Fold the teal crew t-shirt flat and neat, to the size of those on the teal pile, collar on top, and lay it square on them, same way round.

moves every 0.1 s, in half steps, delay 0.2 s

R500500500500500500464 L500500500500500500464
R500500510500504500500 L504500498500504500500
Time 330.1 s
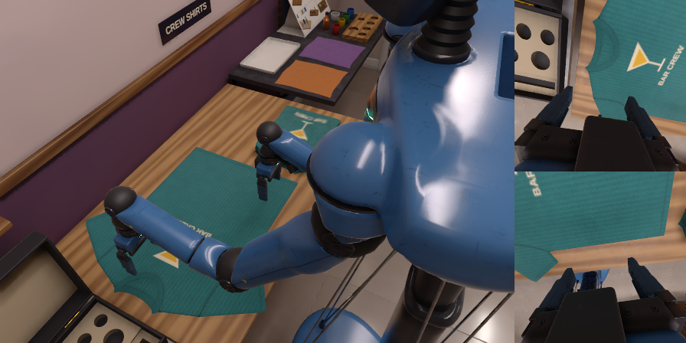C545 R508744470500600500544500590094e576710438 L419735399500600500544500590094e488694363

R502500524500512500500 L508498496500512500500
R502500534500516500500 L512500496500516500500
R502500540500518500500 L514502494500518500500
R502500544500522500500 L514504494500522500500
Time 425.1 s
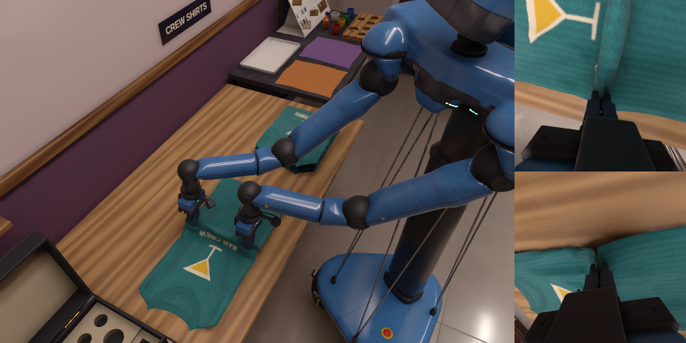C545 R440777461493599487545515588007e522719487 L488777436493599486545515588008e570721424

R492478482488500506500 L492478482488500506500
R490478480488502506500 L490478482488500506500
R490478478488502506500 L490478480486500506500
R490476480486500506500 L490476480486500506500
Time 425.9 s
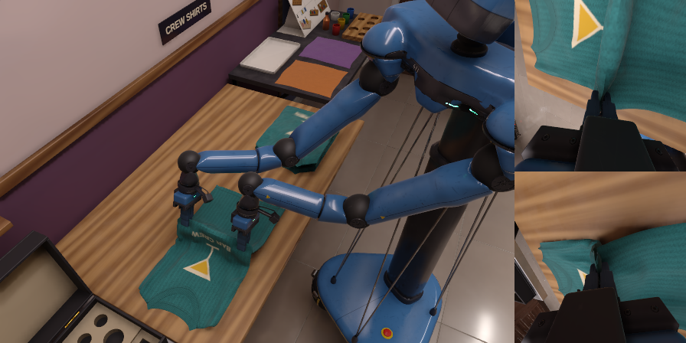C545 R436768452484594469543535583007e522721489 L484768427484593468543535583008e570721425

R492474480488500506500 L492472480488500506500
R492474480488500506500 L490474480488500506500
R490474480488500506500 L490476480488500506500
R490474482490500506500 L490474480490500506500
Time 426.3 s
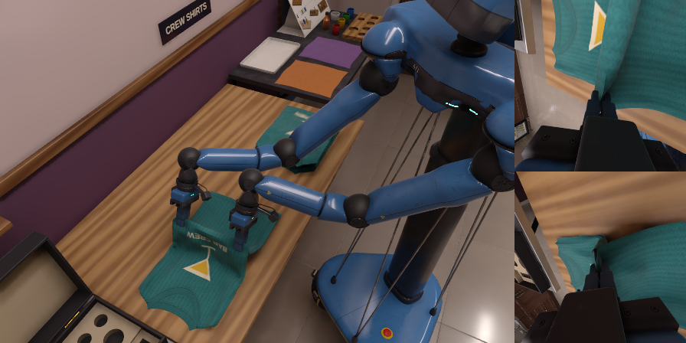C545 R433762448479589460541545579007e523721489 L482762423479589460541545579008e570721425

R492474482490500504500 L492474482490500504500
R492474480490500504500 L492474482490500504500
R492474480490500506500 L492476482490500506500
R492476482490500506500 L492476482490500506500
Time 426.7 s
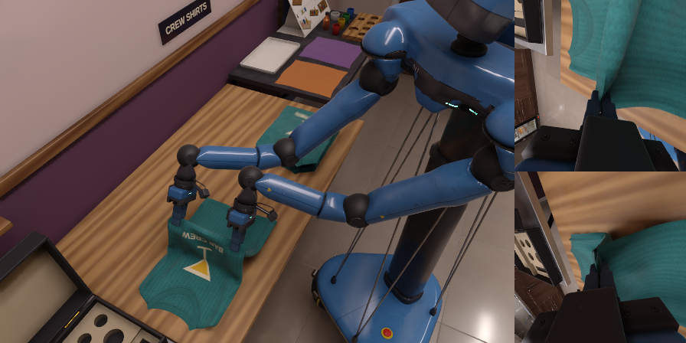C545 R431757444476585453539553576007e522720489 L479757419476585453539553576008e569720425

R492478484490500504500 L492476482490500504500
R492478484490500504500 L492476484490500504500
R492478484490500504500 L492480484490500504500
R494478486492500506500 L492480486492500506500
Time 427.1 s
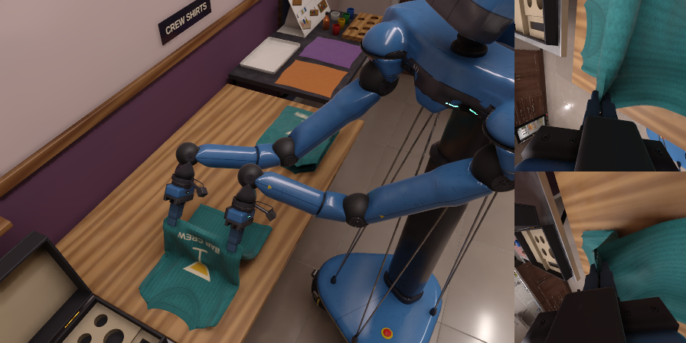C545 R429751440473581447537559572007e521719488 L477751415473581447537559571008e569720425

R494480486492500504500 L494480486494500504500
R494482486492500504500 L496482486492500504500
R494482488494500504500 L494482488492500504500
R496484488494500504500 L496484488494500504500
